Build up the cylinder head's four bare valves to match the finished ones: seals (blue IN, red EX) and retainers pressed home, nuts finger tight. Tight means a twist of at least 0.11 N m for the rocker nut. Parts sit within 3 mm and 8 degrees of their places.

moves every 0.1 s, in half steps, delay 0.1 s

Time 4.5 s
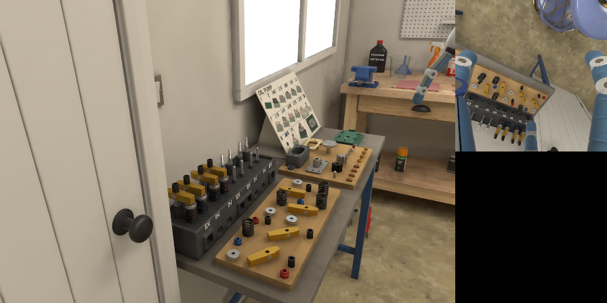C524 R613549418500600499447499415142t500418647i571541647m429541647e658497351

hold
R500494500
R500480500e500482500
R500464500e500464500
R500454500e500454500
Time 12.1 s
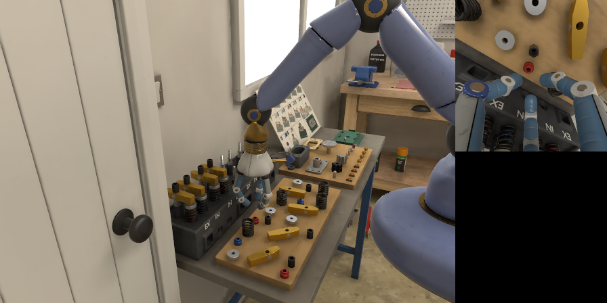C524 R515626451500600500456500410027t500478647i519511647m481511647e573507438

R501550506
R498552504
R500546502
R500534500
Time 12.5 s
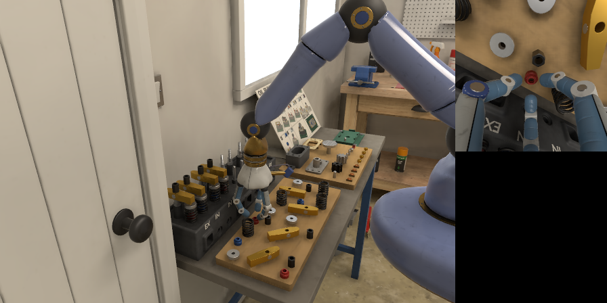C524 R515637453500600500456500410027t500478647i519511647m481511647e568512440

R500524500
hold
hold
hold
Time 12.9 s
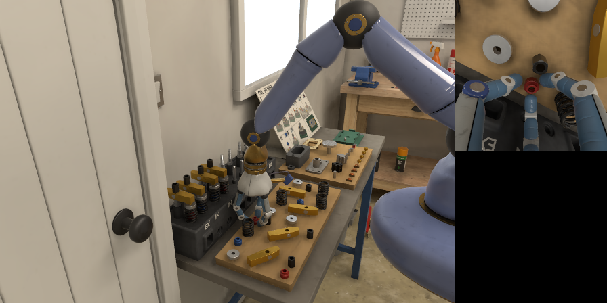C524 R515641453500600500456500410027t500478647i519511647m481511647e565515441

Rt500503500i498499500m503499500
Rt500505500i496498500m505498500
hold
Rt500503499i496498498m504497498
Rt500513494i484491491m516490491
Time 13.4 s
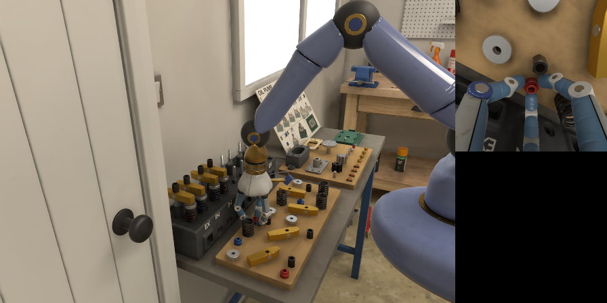C524 R515641453500600500456500410019t500483646i516509647m485509647e566515441

Rt500517491i479488487m521488486
Rt500519490i476487485m524487485
Rt500519490i475486484m523488485
Rt500518490i475485483m522489485
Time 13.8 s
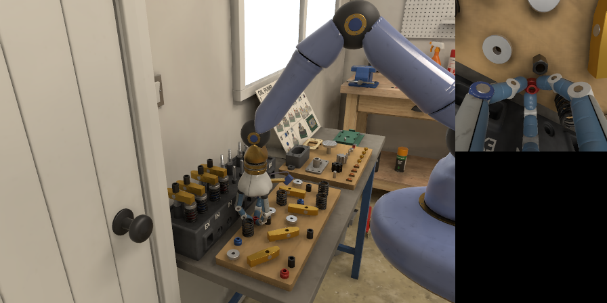C524 R515641453500600500456500410013t500486645i514508645m488505644e565515441

Rt500517491i476485484m521490486
Rt500515492i478486486m520492488
Ri479486487m519493489
R500498500t500514493i480487487m518493490
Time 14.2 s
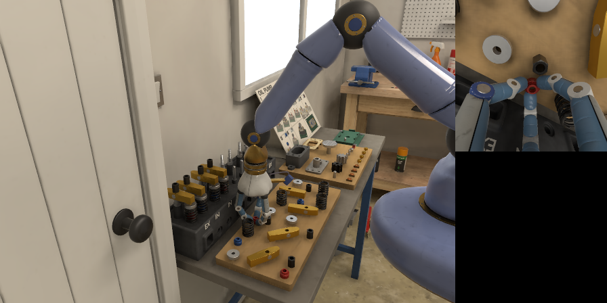C524 R515641453500600500456500410013t500486645i514508646m488506645e565515441

R500488500t500513493i480488487m517493490
R500470500t500512494i480489488m516493491
R502442500m515493492
R502418502m514493492
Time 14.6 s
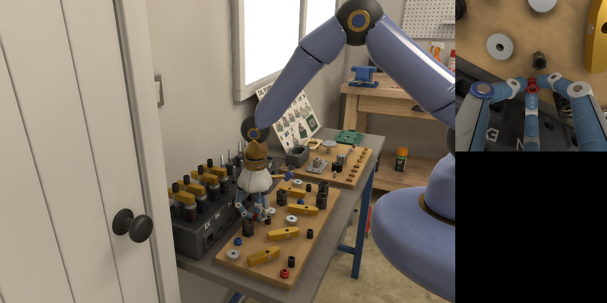C524 R515636453500600500456500410013t500486645i515508646m489507645e567513441

R499400506502498500500t500511494i481490489
R494396515502496500500m514493492
R483410540500490500500t500510495i482491490m513494493
R472432570500482498500
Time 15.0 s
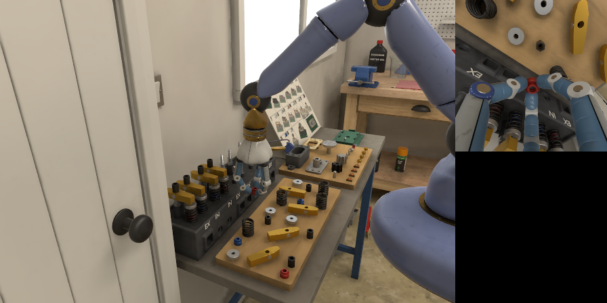C524 R514616455499600501458501409014t500486645i515508646m489507645e576504438

R462456591500476498500
R459476597500472498500
R461490597500474500500
R466498587500478500500
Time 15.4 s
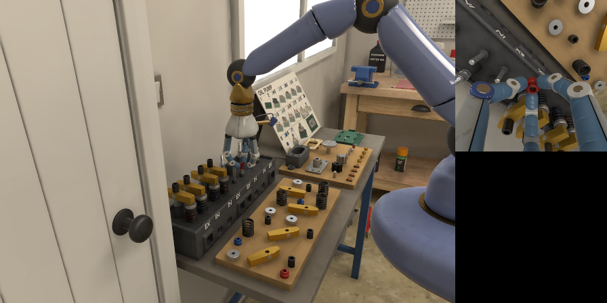C524 R506607474500600500475500403014t500486645i515508646m489507645e576508446

R477508559502484500500
R488516532502490502500
R495512511
hold
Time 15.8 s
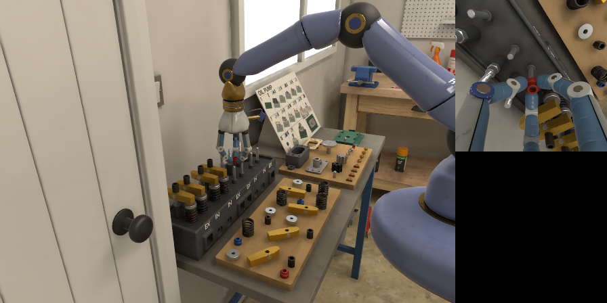C524 R502609484500600500485500401014t500486645i515508646m489507645e571516453

R500500500
Rt501509496m513495494
R500502500
R498508500498502498500
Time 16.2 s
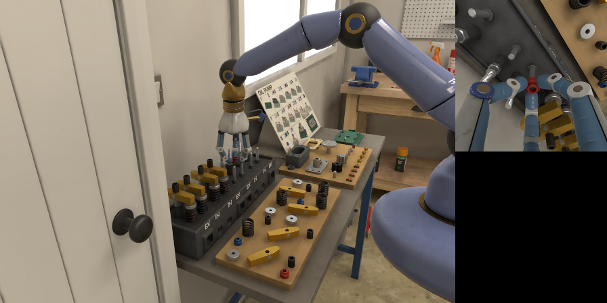C524 R502609485499600501485501401014t500486645i515508646m488508646e571516453

R494514501498502496500t501509496i483491490m512495493
R494518501t501508496i484492491m511495494
R498520498t501507496i485492491m510496494
R500520498t501507497i485493492m509496496
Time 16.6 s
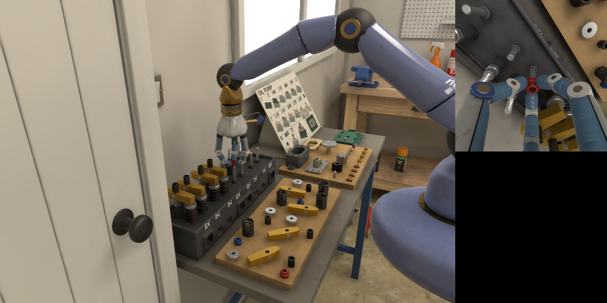C524 R501613485501600500484500401014t500485646i515508646m488508646e570519454

R500522500t501507497
R500530500t501509495i482490489m513495493
R500536500t501509495i483490490
R498544500t501509496i483490490m514495493
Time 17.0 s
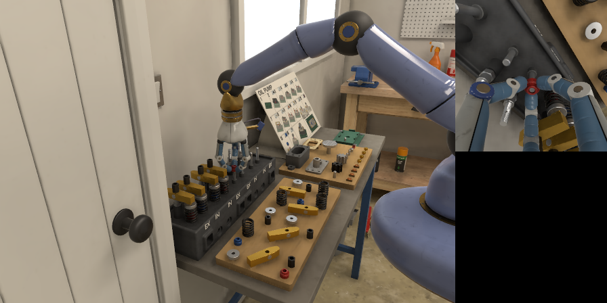C524 R501619484501600500484500401014t500486645i514509645m488507646e568522455

R500534500t501506498i485491492m510497496
R500524500t501507497i483490490m511497495
R498520500t501507497
R498516500498500500500t501507497i486492492m510497495
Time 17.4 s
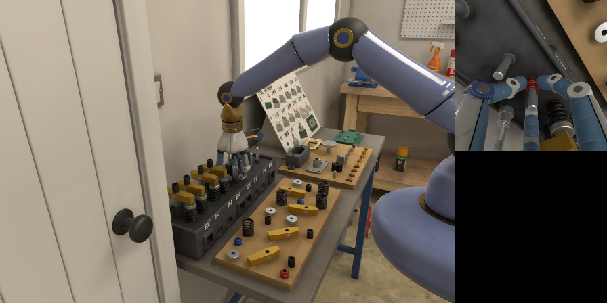C524 R501625484501600500484500401014t500485646i514508646m488508646e567524456

R500512500t501506497i487493493m509497496
R500512500t501507497i485492492m510497496
Rt501508496i483491490m511496494
R500502500t501511495i479489487m515494492
R498496500t501511495i479488487
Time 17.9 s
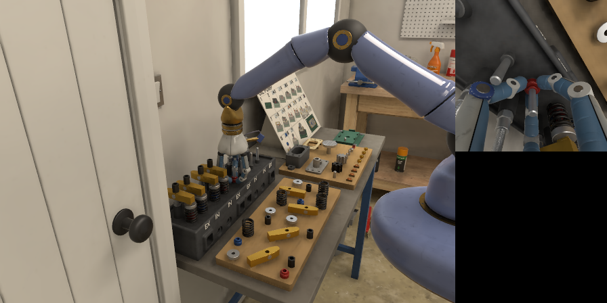C524 R501626484501600499484499401014t500486645i514508645m488508645e566525456

R498496500t501512494i478487486m517493491
Rt501512494i479488487
Rt501512494
Rt501512494i479489487m516494491
Rt501509496i484491491m512495494
R500498500t500503498i494497497m504498498
Rt500499500i501500500m499500500
Rt500499500m499501500
Rt500498500i501501500m499501500
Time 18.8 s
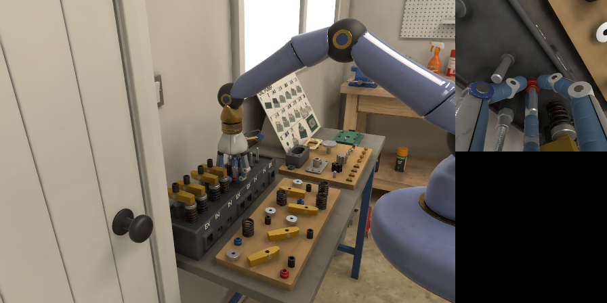C524 R501625484501600499484499401017t500484645i516509646m487508646e567525456

Rt500498500i501501500m498501500
Rt500497500i502501500m498501500
Rt500498500
Rm497502500
Rt500498500m497502500
R500498500t500498501m497501501
R500486500t500498501i500501500
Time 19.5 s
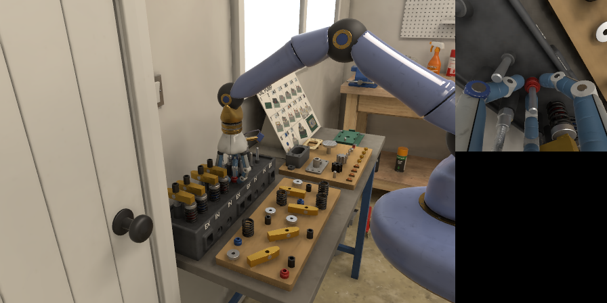C524 R501625484501600499484499401024t500481646i519510646m484510646e567525456

R500470500m498500501
R502442500t500499500e508476485
R502420496
R501414472500496500500
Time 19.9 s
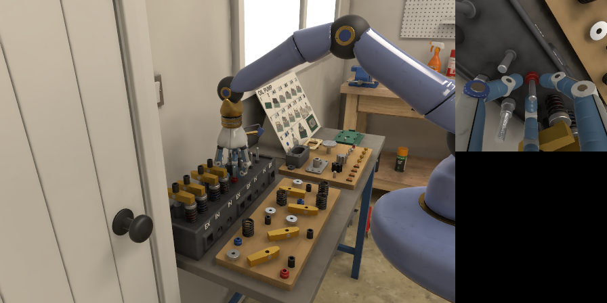C524 R501619485501600499484499401027t500479646i519511646m481510647e568522455

R502424447500492500500
R502460417502490500500
R502496397500488500500
R503520389500488498500
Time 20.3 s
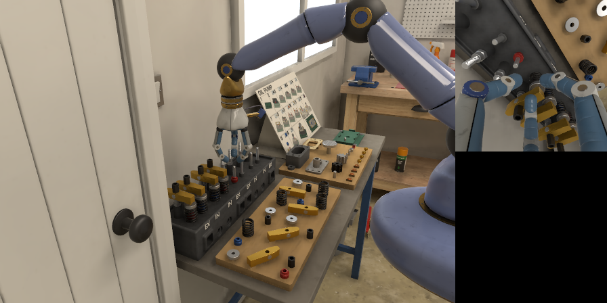C524 R501604474500600500489500401027t500478646i519511646m481510647e572512447

R503526391500488500500
R501528391500486500500
R502530395500486500500
R503540407500490500500
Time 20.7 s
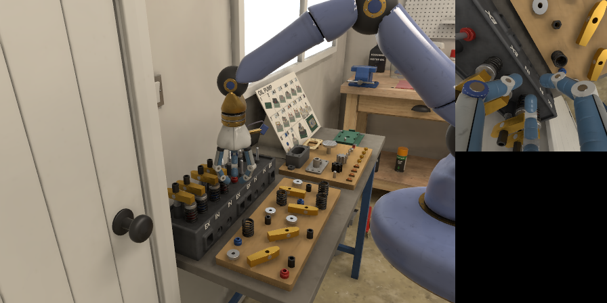C524 R501609451500600500498500400027t500478646i519511646m481510647e572508438

R503546419498492500500
R503554439498492500500
R501558460
R499548478500498502500
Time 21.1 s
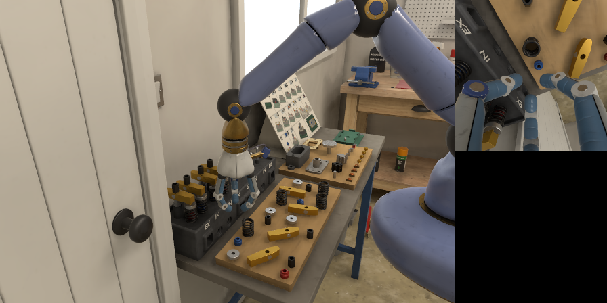C524 R502621432500600500506500400027t500478646i519511646m481510647e567510432

R501534490
R502518498
hold
hold
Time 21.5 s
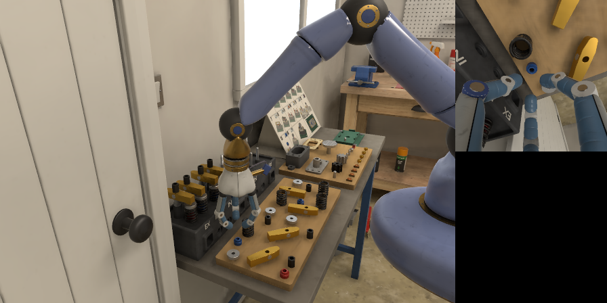C524 R502627430499600501506501400027t500478646i519511646m481510647e565512432

hold
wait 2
R500508500
R502520500
R502534498
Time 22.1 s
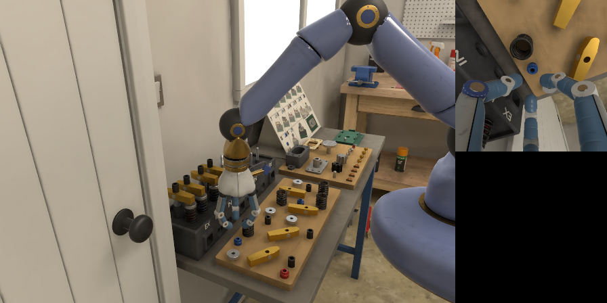C524 R502627430499600501506501400027t500478646i519511646m481510647e565512432

R502544498498500498500
R500546500
R500542500
R500530500
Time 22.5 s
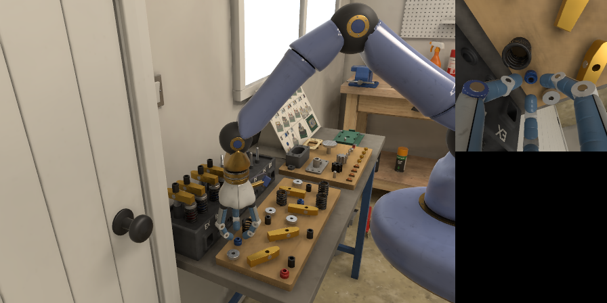C524 R502636430500600500506500400027t500478646i519511646m481510647e561517433

R502520500
R500510500
hold
hold
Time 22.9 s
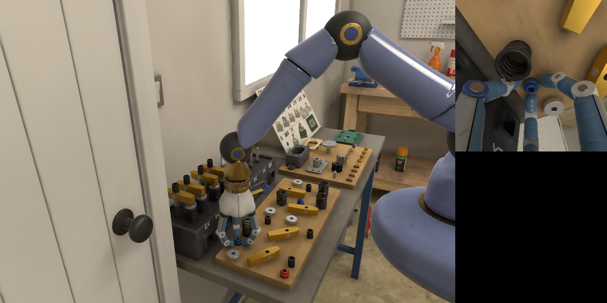C524 R502641430500600500506500400027t500478646i519511646m482510647e559520433

Rt500502500i499499500m502499500
Rt500504500i497498500m504498500
Rt500504500
Rt500504500i496498500m504498500
Rt500506498i493496497m508496496
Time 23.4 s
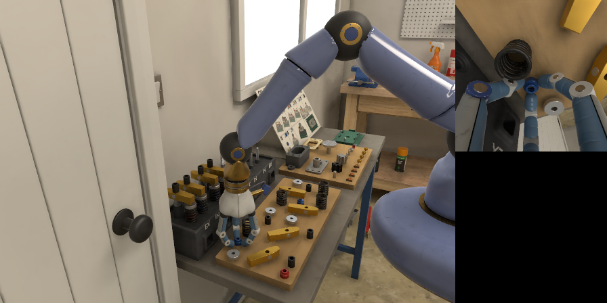C524 R502641430500600500506500400020t500482646i516509646m484509647e559520433

Rt500518491i478487486m523487485
Rt500519489i476486484m524486483
Rt500518490i479487486m521487486
R500498500i481488487m518488488
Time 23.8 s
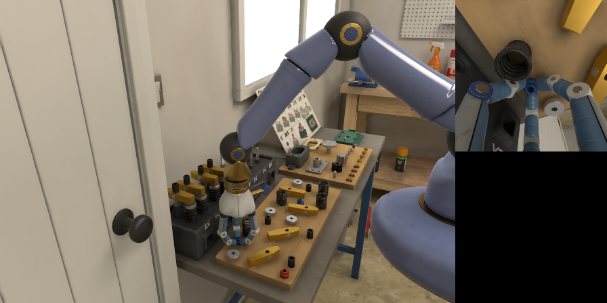C524 R502641430500600500506500400013t500484646i512508645m489507644e559520433

R500486500i482487488
R500470500
R500442504
R501418510m517487488
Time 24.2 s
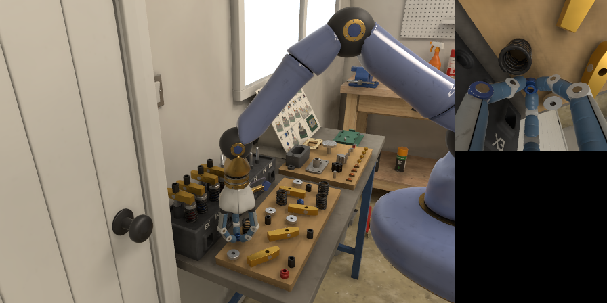C524 R502637430500600500506500400013t500484646i512508645m489507645e560518433

R504410536i482487488m517487489
R505418562
R506434586
R508450602t500517491i483487489
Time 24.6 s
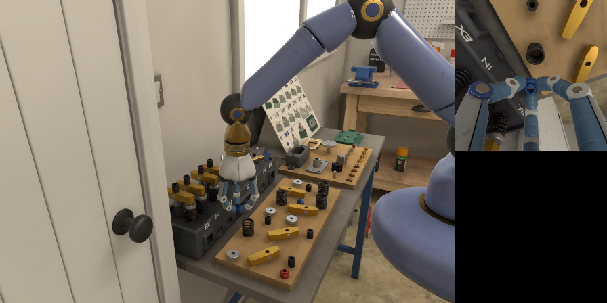C524 R503617442499600500506500400013t500484646i512508645m488507645e571509438

R509464608
R509468610502500500500t500516492i485487490m516488489
R509470610m515488490e512506533
R509472610t500515492i486488490
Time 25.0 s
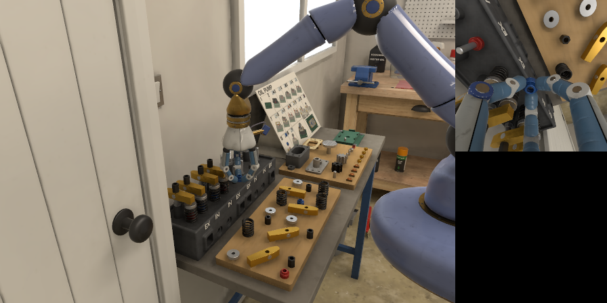C524 R505611462499600500506500400013t500484646i513508645m489507645e574509444

R509476608i486489491m514489491
R508480604t500515492m513489491
R507490594i487489491
R507504580
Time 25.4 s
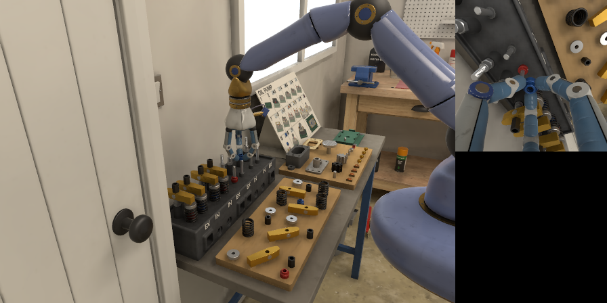C524 R507606487500600500506500400014t500483646i513507645m488506645e576514455

R504518552m513490492
R503522526
R501514510
R500506502
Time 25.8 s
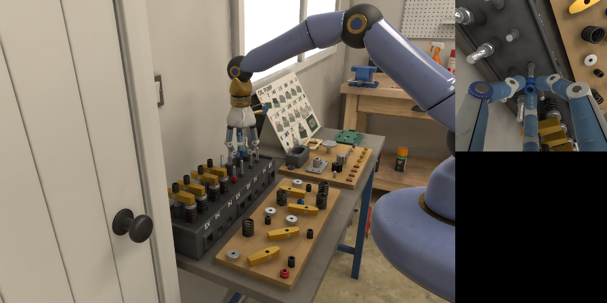C524 R507609494500600500506500400014t500483646i513507645m488506645e575517458

hold
hold
R500506498502500502500
R502514496
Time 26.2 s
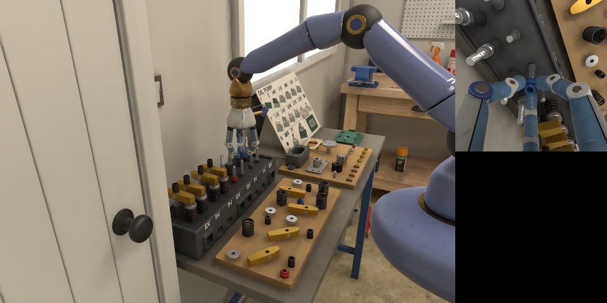C524 R507610494499600500506500400014t500483646i513507645m488506645e575518459

R500518496502500500500i488489492m513489491
R500520498502500500500
R500520498
R500520498
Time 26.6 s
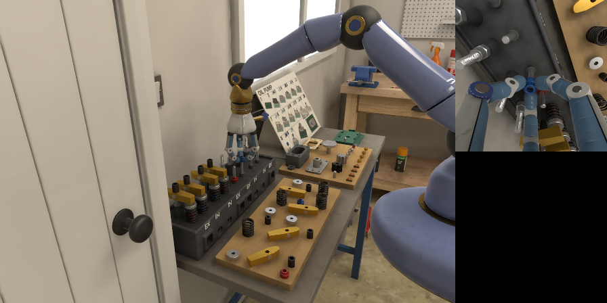C524 R507614494499600502506502400014t500483646i513507645m488506645e574518458

R500528500
R500538500
R500538500
R500532500
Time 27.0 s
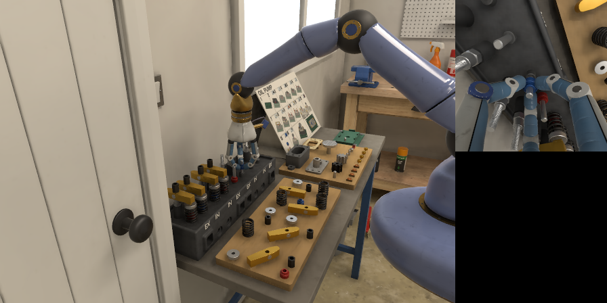C524 R507621494499600502506502400014t500483646i513507645m488506645e572521460

R500524498
R500518498
R500514500
R500514500
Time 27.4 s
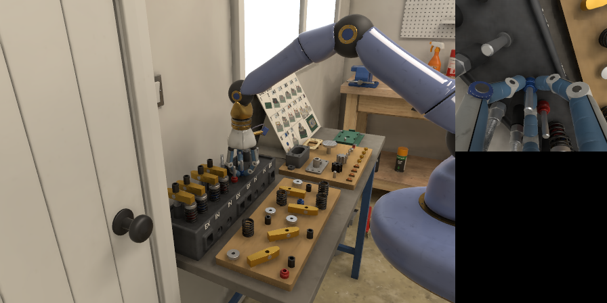C524 R507625494499600502506502400014t500483646i513507645m488506645e571523460

Rt500517491i487488492m513489492
Rt500518491i486487491m514488491
R500502500t500520489i485486489m515487489
R500496500
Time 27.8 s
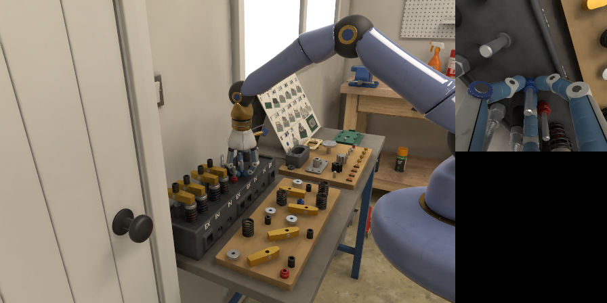C524 R507626494499600502506502400013t500483646i513507645m488506645e571523460

R500496500
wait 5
R500496500
hold
hold
Rt500515492i488490493m511490493
Rt500505498i496496498m504496498
Rt500499500i501500500m499500500
Rt500499500i501500500m499500500
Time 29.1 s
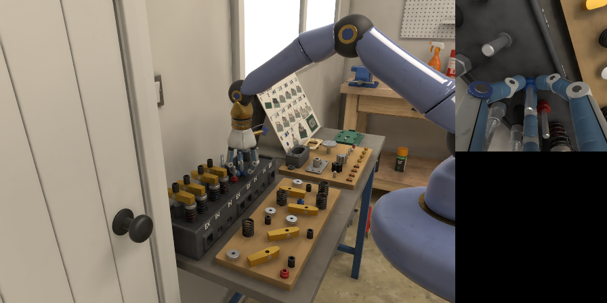C524 R507625494499600502506502400016t500482646i514507646m487506646e572523460

Rt500498499i501501499m499501499
Rt500498499i502501499m498501499
hold
Rt500499500
R500498500i501501501m497502501
R500490500t500499501i502502501m497503501
R502474500m497503501
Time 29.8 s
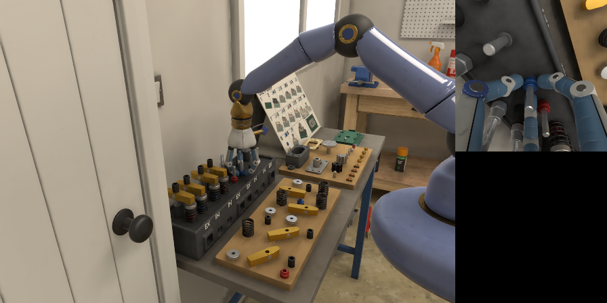C524 R507624494499600502506502400022t500479646i517509645m484508645e572522460

R505450495i502502501m498502501
R515434488500504500500
R539446469498512500500
R563470450498518500500
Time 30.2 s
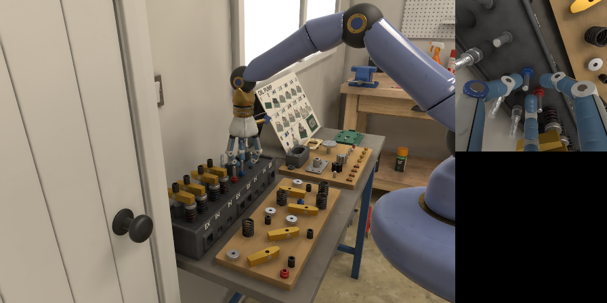C524 R509614492498600502504502400027t500478646i519511646m482511646e575517458

R578496440498522498500
R581518438498522498500
R581530438498522498500
R581530436498524498500
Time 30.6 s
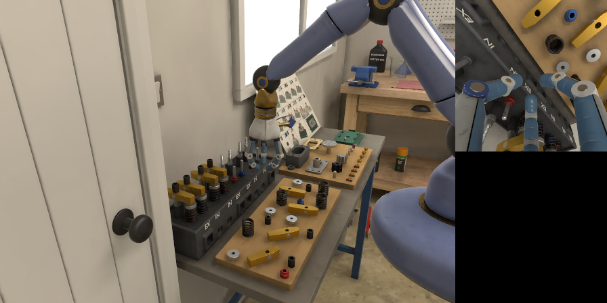C524 R525614479498600501488501401027t500478646i519511646m482511646e584504450

R577530438498522498500
R574530443498520498500
R566532448498518498500
R555532455498516498500
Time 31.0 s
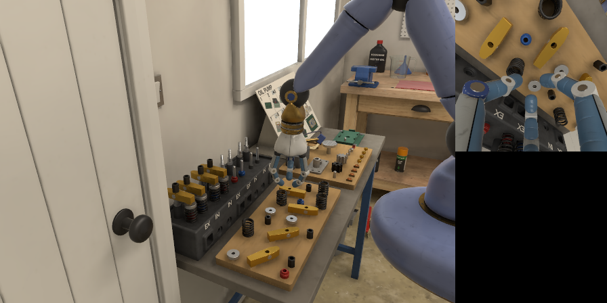C524 R542621466499600501473501404027t500478646i519511646m482511646e591498443

R537528471498512498500
R518522486
R507514495
R502504498500500500500
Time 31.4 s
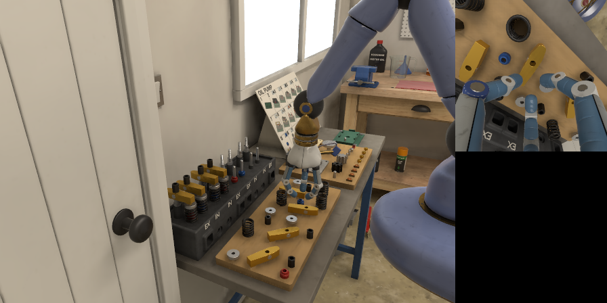C524 R548626461499600500466500406027t500478646i519511646m482511646e591497441

R500500500
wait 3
R500500500
hold
hold
R500514500t500497500i503501500m497502500
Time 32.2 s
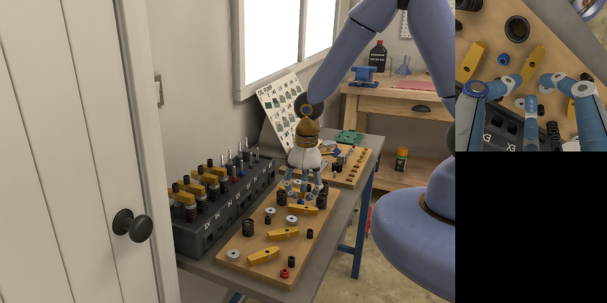C524 R549627461499600500466500406027t500478646i519511646m482511646e591497442

R500528500t500492500i507504500m493504500
R498544500t500492500m493504500
R500552500
R500544500
